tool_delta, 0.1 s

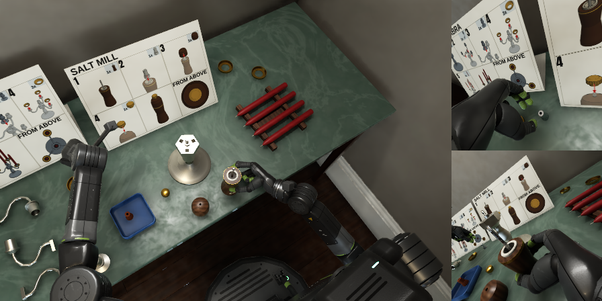R 74 994 351, -93 34 -17, -18 0 98, 38, tips 15 20 124, 23 72 125, 6 73 125, -10 43 56, -22 42 51. L -357 962 405, 7 99 11, 87 0 -49, 27, tips 15 -26 124, 24 -68 126, 7 -68 126, -10 -40 66, -21 -39 59. Base. Camera 1055, 5 91 41, 100 -6 0

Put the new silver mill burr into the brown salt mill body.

R500500500500500500485t503535488i498481494m499484495r500499500l500500500 L503493511500497501501t500500500i500501500m500499499r500500500l499500500
